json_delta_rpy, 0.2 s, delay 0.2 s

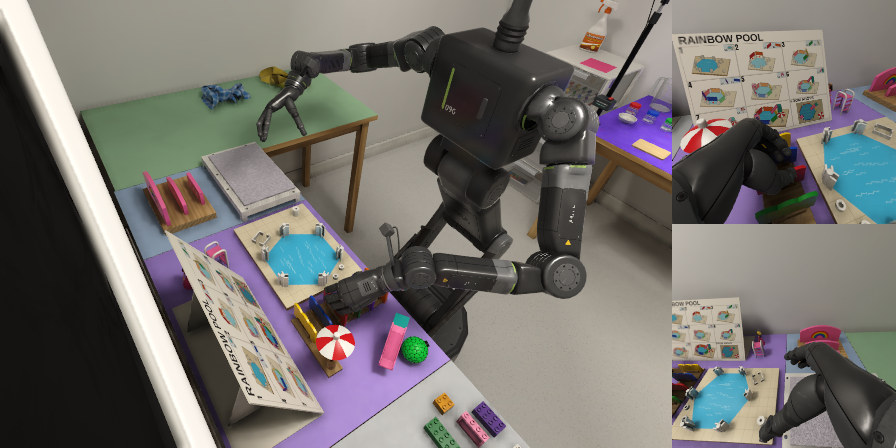R 409 -331 264, 16 62 -76, 97 -25 0, 96, tips 15 -12 123, 21 106 124, 4 106 125, -13 107 122, -28 104 102. L 509 106 97, 9 -58 -81, -100 -2 -9, 17, tips 15 -31 125, 21 -63 126, 4 -63 125, -12 -64 122, -28 -65 109. Base. Camera 884 550 884, -45 -56 -70, -82 56 8

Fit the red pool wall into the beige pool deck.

{"left": {"position": {"x": 0.4, "y": -0.4, "z": -17.1}}}
